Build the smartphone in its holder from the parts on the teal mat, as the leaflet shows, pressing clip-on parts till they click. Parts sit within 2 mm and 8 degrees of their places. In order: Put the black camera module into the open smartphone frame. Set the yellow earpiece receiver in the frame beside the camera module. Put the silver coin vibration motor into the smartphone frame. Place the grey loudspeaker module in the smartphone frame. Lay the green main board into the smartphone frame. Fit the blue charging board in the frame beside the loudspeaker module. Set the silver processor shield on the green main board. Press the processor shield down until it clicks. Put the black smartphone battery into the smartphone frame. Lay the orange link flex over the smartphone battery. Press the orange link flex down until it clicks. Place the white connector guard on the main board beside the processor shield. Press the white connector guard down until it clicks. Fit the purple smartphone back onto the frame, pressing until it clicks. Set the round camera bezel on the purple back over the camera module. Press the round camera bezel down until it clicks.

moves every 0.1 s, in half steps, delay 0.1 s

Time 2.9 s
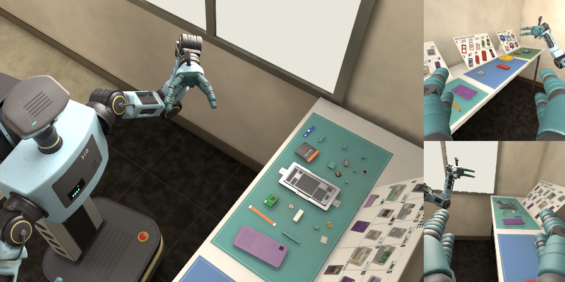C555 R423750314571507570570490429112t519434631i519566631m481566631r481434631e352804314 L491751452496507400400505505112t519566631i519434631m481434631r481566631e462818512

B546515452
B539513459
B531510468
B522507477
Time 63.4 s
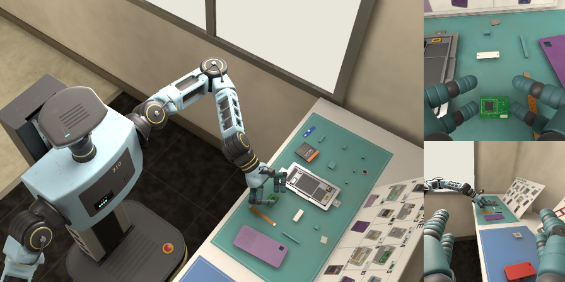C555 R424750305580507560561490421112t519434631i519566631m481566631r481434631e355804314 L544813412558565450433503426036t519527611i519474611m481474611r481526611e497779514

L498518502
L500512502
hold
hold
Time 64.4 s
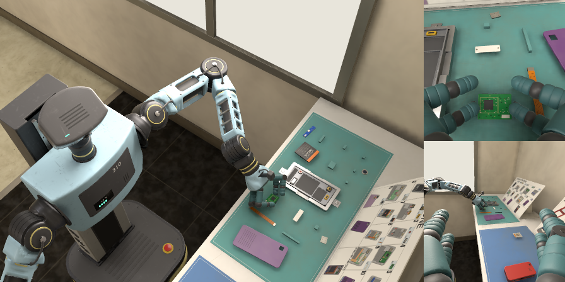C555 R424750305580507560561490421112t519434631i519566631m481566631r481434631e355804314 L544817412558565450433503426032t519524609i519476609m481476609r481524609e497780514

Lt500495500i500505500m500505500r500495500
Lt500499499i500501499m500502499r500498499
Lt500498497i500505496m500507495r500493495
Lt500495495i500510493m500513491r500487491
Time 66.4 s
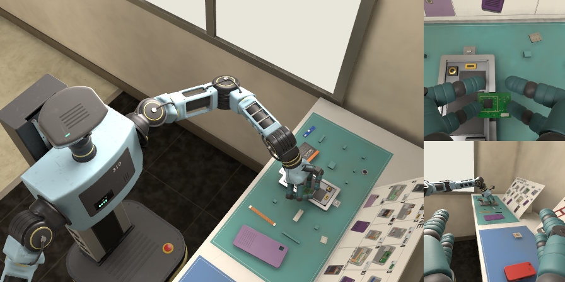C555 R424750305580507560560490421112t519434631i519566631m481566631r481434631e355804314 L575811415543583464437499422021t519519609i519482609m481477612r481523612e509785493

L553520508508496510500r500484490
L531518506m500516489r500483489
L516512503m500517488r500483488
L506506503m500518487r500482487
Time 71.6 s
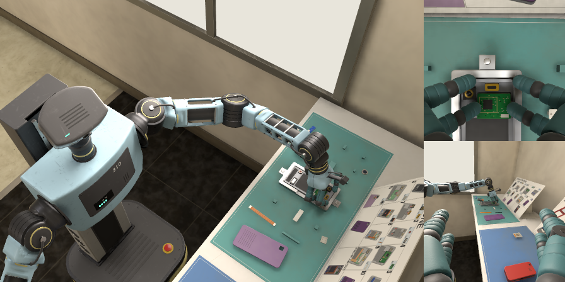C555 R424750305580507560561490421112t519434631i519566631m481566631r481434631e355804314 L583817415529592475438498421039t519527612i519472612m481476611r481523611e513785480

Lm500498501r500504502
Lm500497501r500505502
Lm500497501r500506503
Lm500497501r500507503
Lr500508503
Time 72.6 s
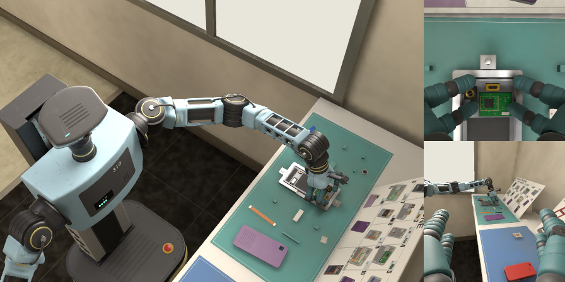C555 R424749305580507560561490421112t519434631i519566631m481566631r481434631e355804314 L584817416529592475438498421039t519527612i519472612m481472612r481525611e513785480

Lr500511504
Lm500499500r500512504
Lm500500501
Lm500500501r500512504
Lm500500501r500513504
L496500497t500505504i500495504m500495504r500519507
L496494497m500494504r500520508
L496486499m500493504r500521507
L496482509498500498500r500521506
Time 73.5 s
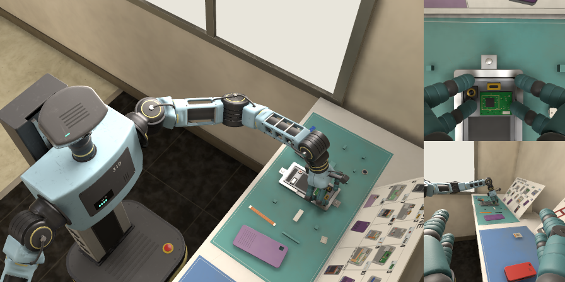C555 R424749305580507560561490421112t519434631i519566631m481566631r481434631e355804314 L584816416529592475438498421047t519532616i519469615m481468616r481528614e513784480

L497480526497500495500m500499500r500519504
L497476557494502491500m500501499r500500499
L497476581490504488500r500494496
L499478604487506483500r500493496
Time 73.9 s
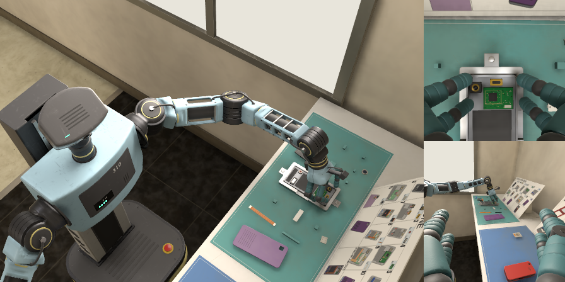C555 R424750305580507560561490421112t519434631i519566631m481566631r481434631e355804314 L583813420532591473438499422049t519532616i519468616m481467616r481539620e511784488

L498478618485506483500r500495497
L496482628485508481500
L495482631483508481500
L495484633483508481500
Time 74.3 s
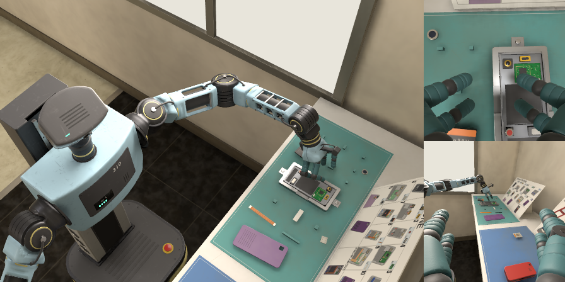C555 R424750305580507560561490421112t519434631i519566631m481566631r481434631e355804314 L583810439540585465435499424049t519532616i519468616m481467616r481533616e502781507

L497486634483508481500
L497490634483508481500
L497494632483506483500e423438563
L497498624485506483500
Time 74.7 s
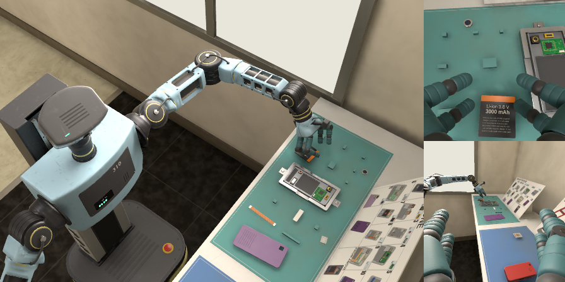C555 R424750305580507560561490421112t519434631i519566631m481566631r481434631e355804314 L583808459546577455431500428049t519532616i519468616m481467616r481533616e489769522

L498502609485504485500
L497510589488504488500
L498514567492502490500
L498514542495502495500
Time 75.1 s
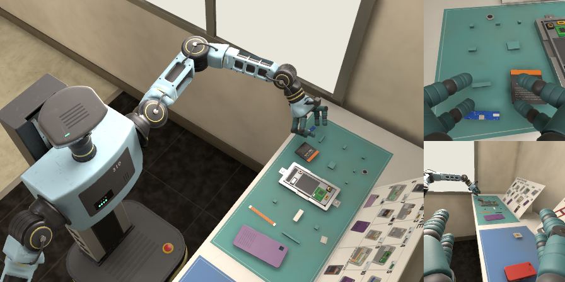C555 R424749305580507560561490421112t519434631i519566631m481566631r481434631e355804314 L583809476551569448429500429049t519532616i519468616m481467616r481533616e481765526

L498512524
L498508510
hold
hold
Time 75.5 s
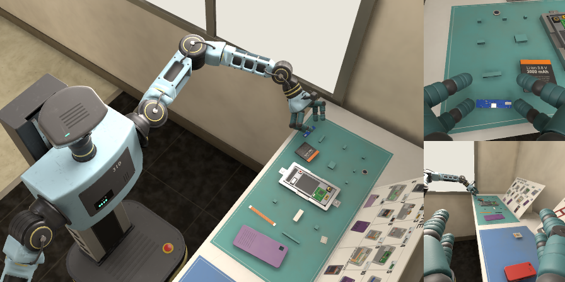C555 R424750305580507560561490421112t519434631i519566631m481566631r481434631e355804314 L583811480552567447429500430049t519532616i519468616m481467616r481533616e480766527

hold
hold
L498510500
L500522498500500498500
L500530498
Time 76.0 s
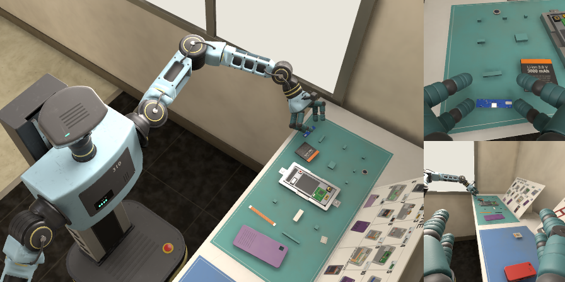C555 R424750305580507560561490421112t519434631i519566631m481566631r481434631e355804314 L583811480552567447429500430049t519532616i519468616m481467616r481533616e480766527

L500530498
L498522500
L498516500
L498510500500502500500
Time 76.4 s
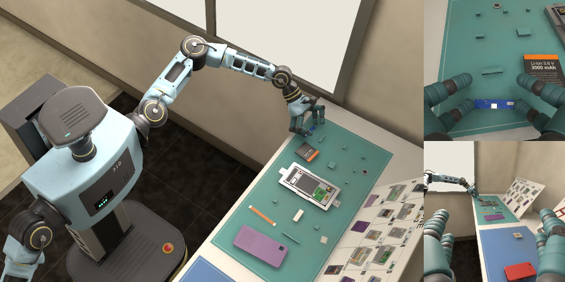C555 R424750305580507560561490421112t519434631i519566631m481566631r481434631e355804314 L583816480552567447429500430049t519532616i519468616m481467616r481533616e481766527

hold
hold
L498500502
L498500502
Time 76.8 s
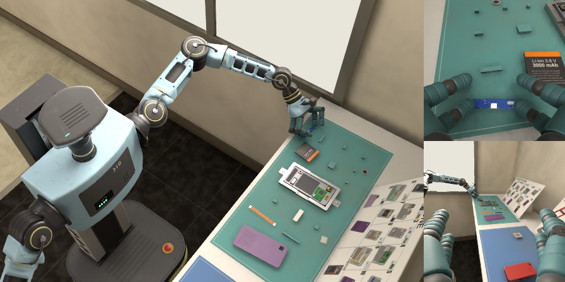C555 R424750305580507560561490421112t519434631i519566631m481566631r481434631e355804314 L583817479552567447428500430049t519532616i519468616m481468616r481533616e481767526

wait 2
Lt500495495i500505495m500505495r500495495
hold
Li500505496m500505496r500495496
Lt500497497i500503497m500500499r500500499
Lt500499499i500501500m500501500r500499500
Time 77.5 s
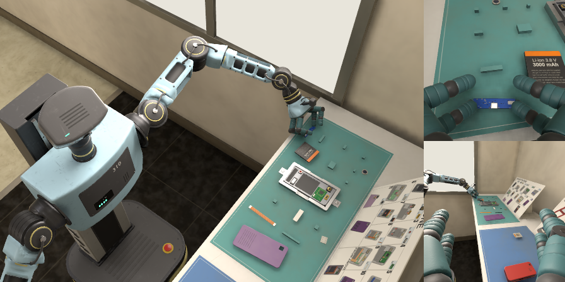C555 R424750305580507560561490421112t519434631i519566631m481566631r481434631e355804314 L583817479552567447428500430037t519526610i519473611m481471613r481529613e481767526

Lt500497499i500505498m500506498r500494498
Lt500493498i500511496m500513495r500487495
Lt500489495i500517491m500520490r500480490
Lt500490495i500515492m500521489r500479489
Lt500505501i500493501m500505495r500495495
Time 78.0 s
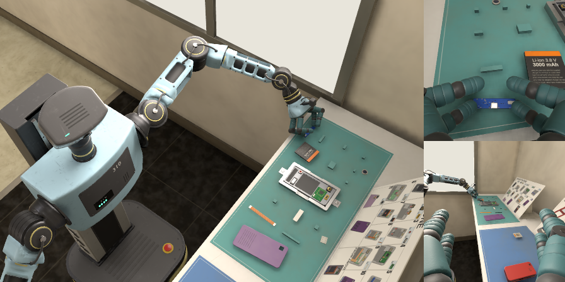C555 R424750305580507560561490421112t519434631i519566631m481566631r481434631e355804314 L583817479552567447428500430013t519517607i519487605m481471613r481529613e481767526

L498496500i500488505r500494495
L496490497m500506494r500493494
L492480488500498500500m500507493r500493493
L485470473m500508492r500492492
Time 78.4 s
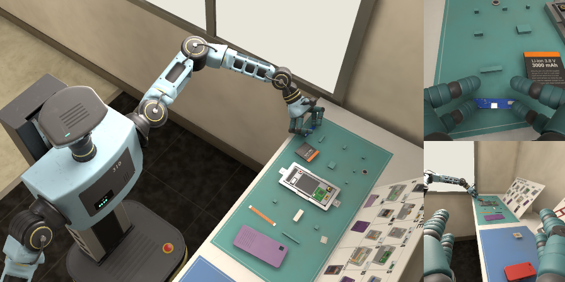C555 R424750305580507560561490421112t519434631i519566631m481566631r481434631e355804314 L583816479552567447428500430032t519525609i519476609m481471613r481529613e481766527

L475466448500496500500r500491491
L465466426500492500500m500509491r500491490
L455470404498492500500m500510490r500490490
L447472390498490500500m500511489r500489489
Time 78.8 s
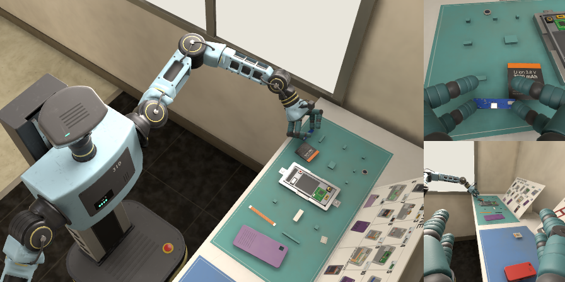C555 R424750305580507560561490421112t519434631i519566631m481566631r481434631e355804314 L578811469554567449431500428033t519525609i519475610m481471613r481529613e479763527

L443478379498490500500m500511488r500489488
L440484375498490500500m500512487r500488487
L441492379498490500500m500512486r500488486e528502483
L447500390498492500500m500513485r500487485e534522484
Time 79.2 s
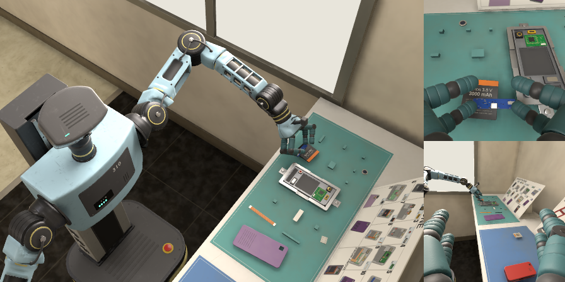C555 R424750305580507560561490421112t519434631i519566631m481566631r481434631e355804314 L570809450557567452435500424033t519525609i519475610m481471613r481529613e481760525

L456506408498492500500r500487484
L467510429498494500500m500514484
L477512451498494500500r500486484
L485512471
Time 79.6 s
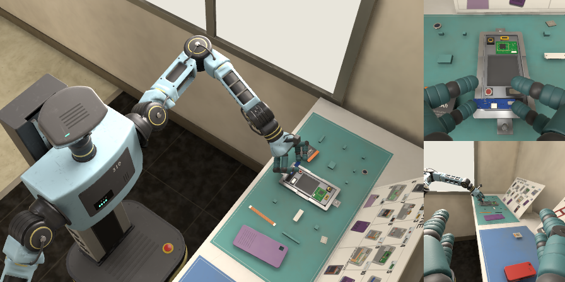C555 R424750305580507560561490421112t519434631i519566631m481566631r481434631e355804314 L564810436558567454438500421034t519525609i519475610m481471613r481529613e486765523

L492510486
hold
hold
L498500502
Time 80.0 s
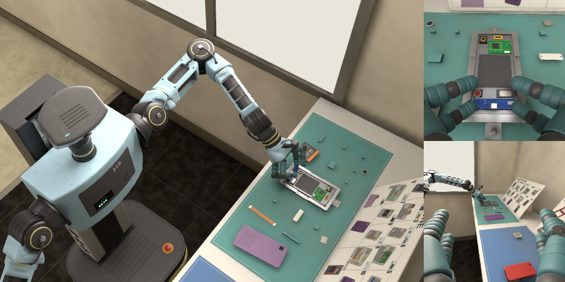C555 R424750305580507560561490421112t519434631i519566631m481566631r481434631e355804314 L563812434559567454439499421034t519525609i519475610m481471613r481529613e487766522

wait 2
L500502500510500510500
L502504498519500520500m500515484r500485484
L505506497527500530500
L503508496530500534500
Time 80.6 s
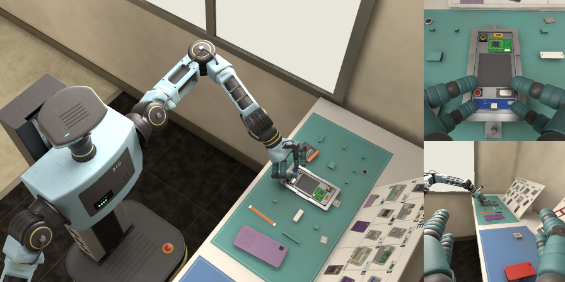C555 R424750305580507560561490421112t519434631i519566631m481566631r481434631e355804314 L563812434555573458439500421034t519525609i519475610m481471613r481529613e491771520

L503510496530502534500
L501512496529502532500
L499510496522502524500
L498508498m500515484
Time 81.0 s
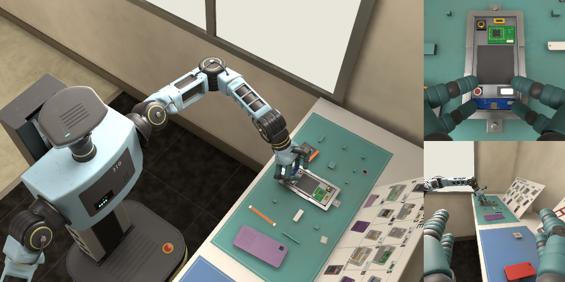C555 R424750305580507560561490421112t519434631i519566631m481566631r481434631e355804314 L564814434540587470438501421034t519525609i519475610m481471613r481529613e499782511

L498506500r500485484
hold
hold
Lm500516484
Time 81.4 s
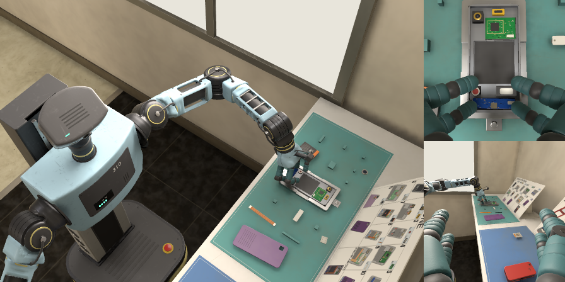C555 R424750305580507560561490421112t519434631i519566631m481566631r481434631e355804314 L563816434536590474438502422034t519525609i519475610m481471613r481529613e500783509

hold
Lr500484484
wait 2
Lt500509507i500491507m500510494r500490494
Lm500509496r500491496
Lr500492496
Lt500503502m500508497r500492497
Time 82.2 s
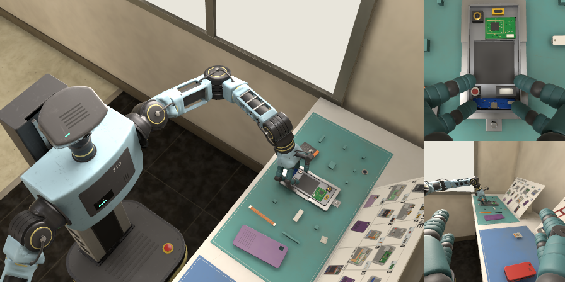C555 R424750305580507560561490421112t519434631i519566631m481566631r481434631e355804314 L564816434536590474438502422047t519532616i519469615m481471613r481529613e500784509

Li500498501m500507498r500493498
Lm500506499r500494499
Lm500505500r500495500
Lr500496501
Lm500504501r500497501
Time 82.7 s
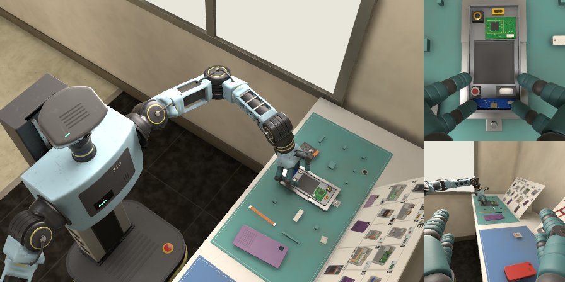C555 R424750305580507560561490421112t519434631i519566631m481566631r481434631e355804314 L563816434536590474438502422051t519534617i519466617m481471614r481529614e500783509

Lm500503501r500498501
Lm500502501r500498501
Lm500500501r500499501
Lm500499501r500500501
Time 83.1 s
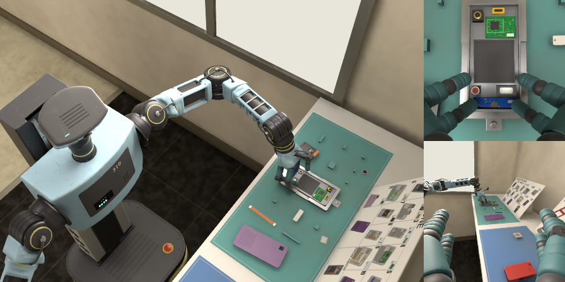C555 R424750305580507560561490421112t519434631i519566631m481566631r481434631e355804314 L564816434536590474438502422051t519534617i519466617m481471616r481529616e500783509

Lm500498501r500501501
Lm500497501r500503501
Lm500496500r500504501
Lm500496500
